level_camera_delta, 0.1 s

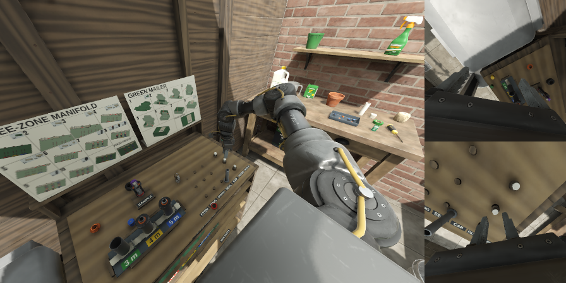R 77 598 608, 0 100 -1, -12 1 99, 31. L -522 344 -22, 0 100 0, -7 0 100, 110. Base. Camera 691, 0 64 77, 100 0 0

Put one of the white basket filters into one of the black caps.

R501503502501500500500 L499500499
